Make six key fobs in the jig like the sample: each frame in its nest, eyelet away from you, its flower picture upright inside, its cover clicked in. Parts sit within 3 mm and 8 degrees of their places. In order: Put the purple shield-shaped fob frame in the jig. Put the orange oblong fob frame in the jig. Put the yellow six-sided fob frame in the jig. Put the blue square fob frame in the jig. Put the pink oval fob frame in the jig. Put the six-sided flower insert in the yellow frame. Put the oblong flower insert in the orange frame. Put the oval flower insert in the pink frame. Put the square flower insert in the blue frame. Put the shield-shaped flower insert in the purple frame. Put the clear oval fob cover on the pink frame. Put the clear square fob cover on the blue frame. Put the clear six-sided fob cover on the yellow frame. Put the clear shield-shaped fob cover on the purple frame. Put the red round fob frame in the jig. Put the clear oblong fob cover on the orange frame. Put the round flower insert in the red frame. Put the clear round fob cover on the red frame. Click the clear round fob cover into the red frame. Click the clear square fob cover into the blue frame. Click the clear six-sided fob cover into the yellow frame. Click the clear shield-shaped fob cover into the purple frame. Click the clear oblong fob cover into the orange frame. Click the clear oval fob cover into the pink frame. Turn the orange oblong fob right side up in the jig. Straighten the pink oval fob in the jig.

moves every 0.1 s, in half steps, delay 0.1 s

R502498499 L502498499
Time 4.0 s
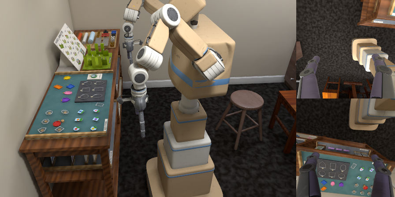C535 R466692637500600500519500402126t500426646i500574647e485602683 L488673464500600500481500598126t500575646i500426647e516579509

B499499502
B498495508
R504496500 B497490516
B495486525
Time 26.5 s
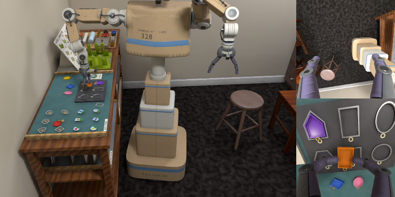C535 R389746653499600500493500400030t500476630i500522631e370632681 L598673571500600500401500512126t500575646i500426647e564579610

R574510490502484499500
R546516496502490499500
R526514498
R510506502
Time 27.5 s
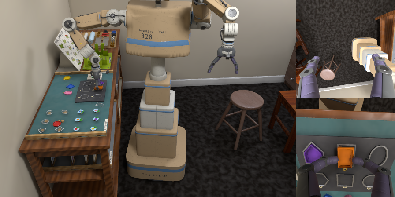C535 R406750650500600500505500400030t500476630i500522631e370644674 L598673571500600500401500512126t500575646i500426647e564579610

hold
R501498502
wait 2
R502504499498498501500
R502512499496498502500
R501510502
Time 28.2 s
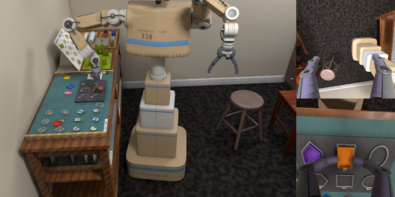C535 R406751650500600500506500400030t500476630i500522631e370644674 L598673571500600500401500512126t500575646i500426647e564579610

R501506502
hold
hold
hold
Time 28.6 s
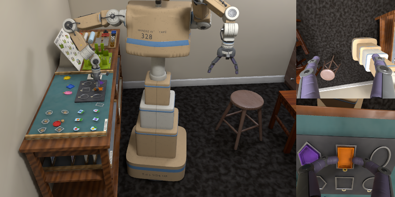C535 R406753650499600499506499400030t500476630i500522631e371645673 L598673571500600500401500512126t500575646i500426647e564579610

Rt500502499i500497499
Rt500499500i500499500
Rt500498500i500502500
Rt500495500i500505500
Rt500491501i500511501
Rt500493501
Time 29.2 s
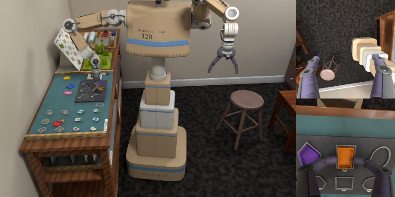C535 R406753650499600499506499400035t500473630i500525631e371645673 L598673571500600500401500512126t500575646i500426647e564579610

hold
hold
R499490503500498500500i500501500
R495476507500496500500
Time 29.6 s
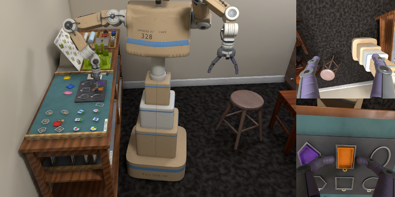C535 R406753650499600499506499400049t500467631i500532632e371645673 L598673571500600500401500512126t500575646i500426647e564579610

R479468516500488500500
R457470530500476500500
R432476547500462500500
R414482560500452500500e503432557
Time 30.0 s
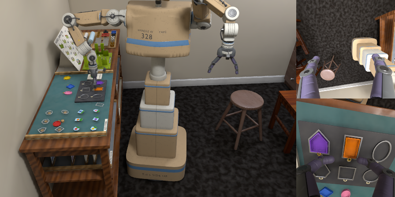C535 R399747654500600499519499402049t500467631i500533632e370638678 L598673571500600500401500512126t500575646i500426647e564579610

R404488567500446500500e509440552
R401492569500442500500
R396494573501440502500
R398498568500440500500
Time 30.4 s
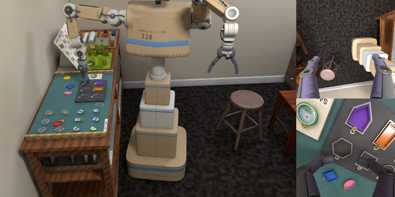C535 R378745668500600499556500417049t500467631i500533632e371624688 L598673571500600500401500512126t500575646i500426647e564579610

R398502568500442500500
R399502570501442502500
R404504567499444503500
R410508564498446501500
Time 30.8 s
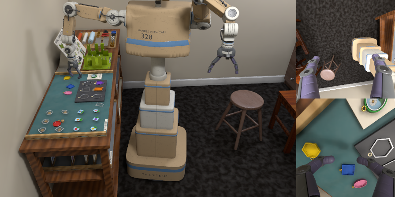C535 R356746682500600500585500448049t500467631i500533632e372621690 L598673571500600500401500512126t500575646i500426647e564579610

R421510556501454502500
R432512547501462502500
R454516533501474502500
R473520521499482503500
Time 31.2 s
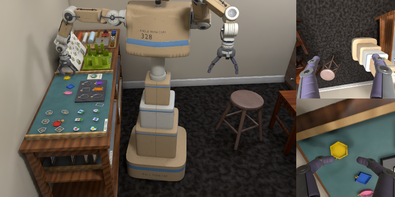C535 R339749693501600500597499477049t500467631i500533632e370629687 L598673571500600500401500512126t500575646i500426647e564579610

R490516510499492503500
R497508504
hold
hold
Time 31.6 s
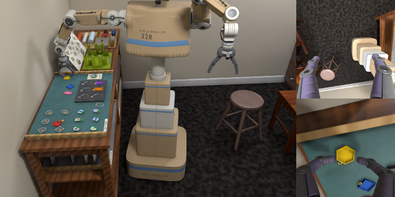C535 R337753695500600499599500483049t500467631i500533632e370636685 L598673571500600500401500512126t500575646i500426647e564579610

R501496502500500500500
hold
hold
R501510502
R502520504
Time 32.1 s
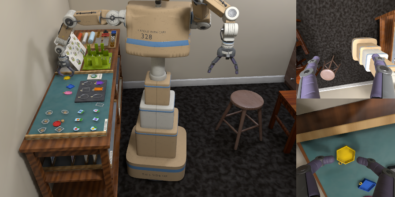C535 R337753695500600500599500483049t500467631i500533632e370636685 L598673571500600500401500512126t500575646i500426647e564579610

R502518504
R502508504
R501502502
hold
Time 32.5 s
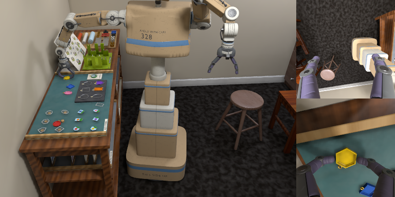C535 R337757695500600500599499483049t500467631i500533632e370640683 L598673571500600500401500512126t500575646i500426647e564579610

hold
hold
Rt500505499i500495499
hold
hold
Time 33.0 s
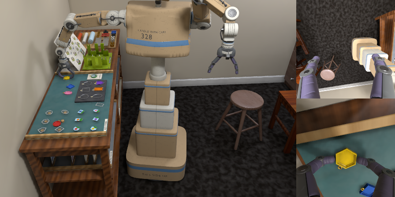C535 R336757695500600500599500483045t500469630i500531631e370641683 L598673571500600500401500512126t500575646i500426647e564579610

Rt500503499i500498499
Rt500505499i500495498
Rt500506498i500493497
Rt500505499
Rt500504499i500494498
R504490500500502500500
R506476499
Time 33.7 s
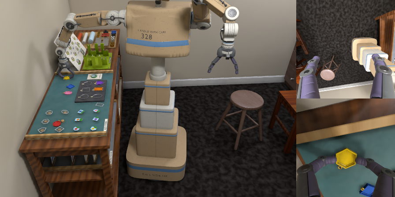C535 R336756695500600500598500483040t500472630i500529630e370641683 L598673571500600500401500512126t500575646i500426647e564579610

R520466491501510502500
R542462480500522500500
R565466465500532500500
R586470454500542500500
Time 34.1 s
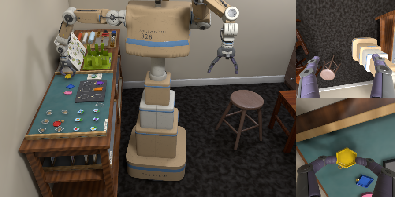C535 R342750692500600500596500472040t500472630i500529630e370631686 L598673571500600500401500512126t500575646i500426647e564579610

R599478447502548499500
R605484442501552497500e507474517
R602490445499550498500e504490512
R594494450499548498500e501504506
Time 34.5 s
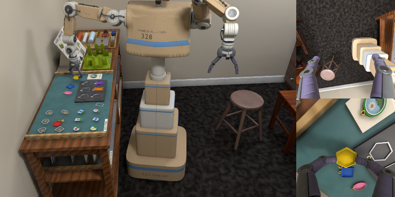C535 R363746680499600500580501440040t500473630i500529630e372621690 L598673571500600500401500512126t500575646i500426647e564579610

R581500457499540498500
R571506462499534498500
R552512474499526498500
R534518484499516498500
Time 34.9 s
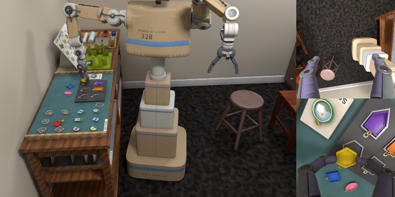C535 R379747671500600500560500420040t500473630i500529630e372623690 L598673571500600500401500512126t500575646i500426647e564579610

R517514493500508500500
R506506499
hold
hold
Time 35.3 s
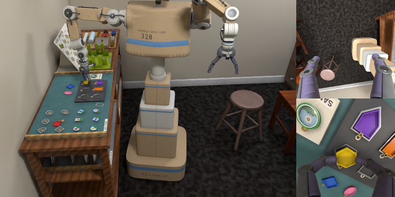C535 R382750670500600500555500417040t500473630i500529630e371627687 L598673571500600500401500512126t500575646i500426647e564579610

hold
R502504504
R500512504
R500512504
R501506502
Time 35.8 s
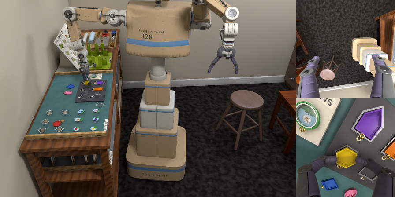C535 R382752670500600500555500417040t500473630i500529630e371629687 L598673571500600500401500512126t500575646i500426647e564579610

hold
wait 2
Rt500502499i500497500
Rt500499500i500499500
Rt500498500i500502500
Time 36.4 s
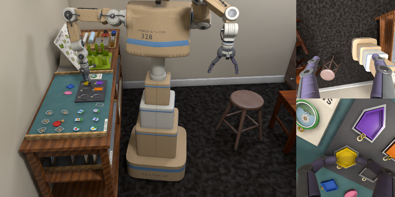C535 R382753670500600500555500417040t500472630i500529630e370630686 L598673571500600500401500512126t500575646i500426647e564579610

Rt500496500i500504501
Rt500497500
Rt500497500i500502500
hold
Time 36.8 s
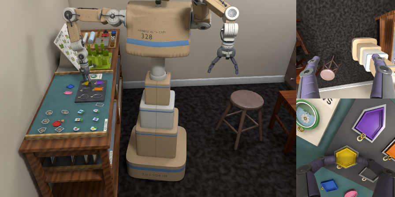C535 R382753670500600500555500417046t500469630i500532631e370630686 L598673571500600500401500512126t500575646i500426647e564579610

hold
R501488502500498500500
R496472502500492500500
R488466499500478500500
R480470497500460500500
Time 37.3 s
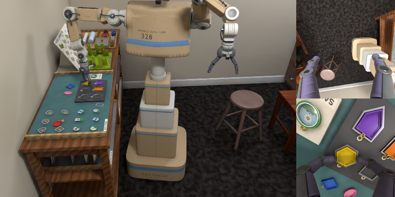C535 R381750670500600500558500418048t500468630i500532630e371627687 L598673571500600500401500512126t500575646i500426647e564579610

R470478495500444500500
R462484493500430500500
R458488493500424500500
R460492492500420500500
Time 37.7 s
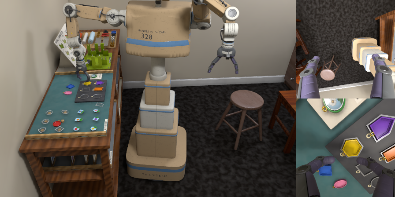C535 R375746669500600500585500447048t500468630i500532630e371623689 L598673571500600500401500512126t500575646i500426647e564579610

R460496494500420500500
R460498492498420501500
R458500493498418501500
R458502493500420500500
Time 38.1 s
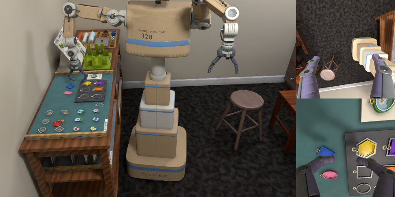C535 R366745667500600500600500503048t500468630i500532630e371623688 L598673571500600500401500512126t500575646i500426647e564579610

R459504495500422500500
R462506493498424501500
R466510496499432503500
R473512496501444502500
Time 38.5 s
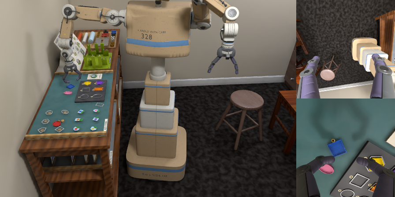C535 R356747665501600500582499557048t500468630i500532630e370626685 L598673571500600500401500512126t500575646i500426647e564579610

R480514497500458500500
R486520499500470500500
R494518501498484501500
R500508500
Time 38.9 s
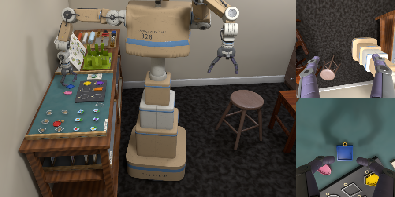C535 R351751664501600500559499581048t500468630i500532630e370631683 L598673571500600500401500512126t500575646i500426647e564579610

R501500502
hold
hold
R501510502501500502500
R501520502
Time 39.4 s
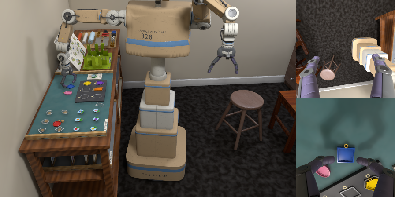C535 R351752664500600500557500582048t500468630i500532630e370632682 L598673571500600500401500512126t500575646i500426647e564579610

R502518504
R501510502
hold
hold
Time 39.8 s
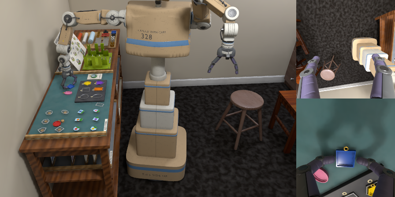C535 R351757664500600500557500582048t500468630i500532630e370635681 L598673571500600500401500512126t500575646i500426647e564579610

hold
Rt500504500i500495500
hold
hold
Rt500506500i500495500
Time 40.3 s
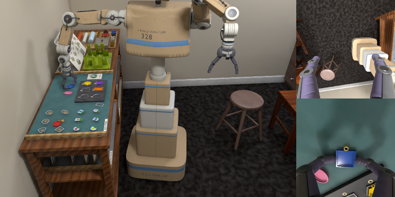C535 R351757664500600500557500582041t500471630i500528631e370635681 L598673571500600500401500512126t500575646i500426647e564579610

Rt500502499i500498499
Rt500503498i500495498
hold
Rt500503499i500494498
R505488502
R509470500500496500500i500495499
R527458488500484500500t500504499i500495499
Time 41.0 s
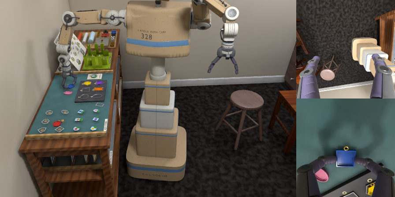C535 R351755664500600500557500582038t500472630i500527630e370635681 L598673571500600500401500512126t500575646i500426647e564579610

R558456473500468500500
R588462460502452499500
R603472452502440499500
R602486453500440500500
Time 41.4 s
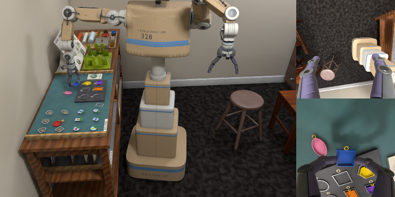C535 R365747657500600501532499595037t500473630i500527630e370628683 L599673571500600500401500512126t500575646i500426647e564579610

R591496458499446498500
R570508470501460497500
R542520482502476499500
R525518491500488500500
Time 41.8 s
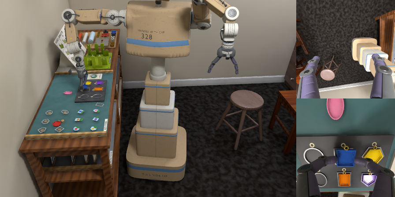C535 R382748649500600501498499600037t500473630i500527630e370632680 L598673571500600500401500512126t500575646i500426647e564579610

R511508499
hold
hold
R501506502
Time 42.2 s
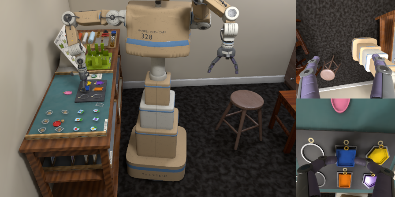C535 R383750648500600501494499600037t500473630i500527630e370636679 L598673571500600500401500512126t500575646i500426647e564579610

R498514501
R500512500
R501504502
R503500501
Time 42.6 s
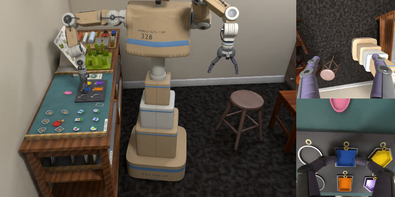C535 R383753648500600501494499600037t500473630i500527630e370638678 L598673571500600500401500512126t500575646i500426647e564579610

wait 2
Rt500503499
Rt500501500i500498500
Rt500499500i500501500
Rt500496500i500503500
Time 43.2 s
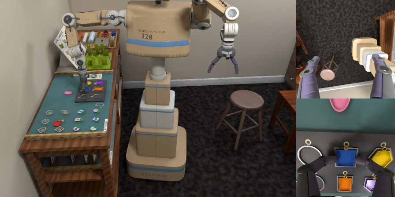C535 R383753648500600501494499600037t500473630i500527630e370638678 L598673571500600500401500512126t500575646i500426647e564579610

hold
Ri500503500
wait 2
R501494502
R498480501
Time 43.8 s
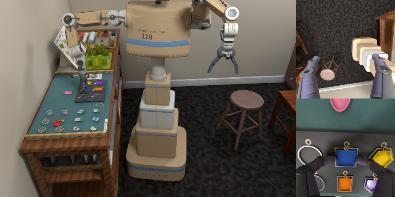C535 R383753648500600501494499600044t500469630i500530630e370638678 L598673571500600500401500512126t500575646i500426647e564579610

R489464501
R461462496500502500500
R434468490499506498500
R408482485499508498500
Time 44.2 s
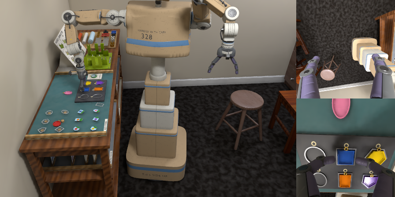C535 R379748648500600501495499600045t500469630i500530630e370634679 L598673571500600500401500512126t500575646i500426647e564579610

R398498484500508500500
R407510484499506503500
R428518488499504503500
R454526495
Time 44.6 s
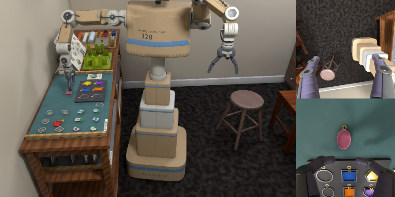C535 R359747644501600501500499600045t500469630i500530630e369635678 L598673571500600500401500512126t500575646i500426647e564579610

R479526500500502500500
R494516501
hold
R503498501499500503500
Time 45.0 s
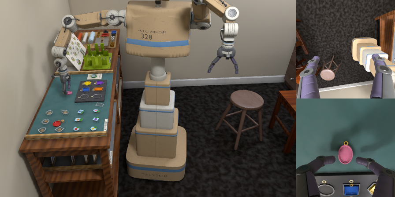C535 R352752643501600501502499600045t500469630i500530630e370641675 L598673571500600500401500512126t500575646i500426647e564579610

hold
hold
R501508502t500501500i500499500
R501520502500498500500
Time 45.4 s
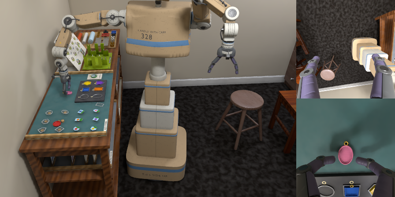C535 R352753643500600500502500600045t500469630i500530630e370641675 L598673571500600500401500512126t500575646i500426647e564579610

R501518502
R502508504
R504502503
hold
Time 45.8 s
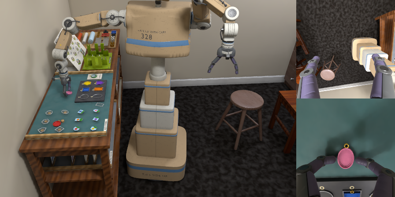C535 R352756643500600500501500600043t500470630i500530630e370644674 L598673571500600500401500512126t500575646i500426647e564579610

hold
hold
Rt500506500i500495500
hold
hold
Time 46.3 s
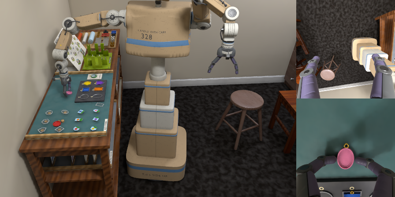C535 R352757643500600500501500600038t500473630i500528630e370644674 L598673571500600500401500512126t500575646i500426647e564579610

Rt500498500i500499500
Rt500500499i500497499
Rt500502499i500494498
Rt500503499
Rt500503499
R505488502t500503499i500495499
R509474500
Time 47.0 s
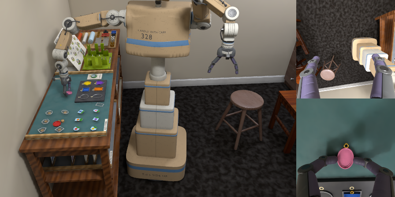C535 R352757643500600500501500600034t500474630i500525630e370644674 L598673571500600500401500512126t500575646i500426647e564579610

R527464495500498500500t500503499
R552462491t500504499i500495499
R581466482500498500500i500495498
R602472475500496500500t500504499i500494498
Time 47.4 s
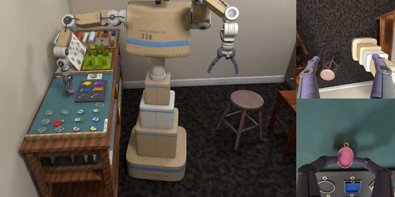C535 R358751641500600500500500600032t500475630i500524630e370639676 L598673571500600500401500512126t500575646i500426647e564579610

R614480471500496500500
R621486472500496500500
R619490473500496500500
R613494474
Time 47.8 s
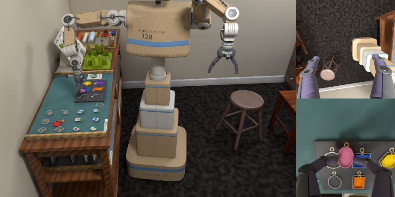C535 R381747635499600500497500600032t500475630i500524631e370640675 L598673571500600500401500512126t500575646i500426647e564579610

R600500476502496499500
R583506481
R563510487500498500500
R539516493
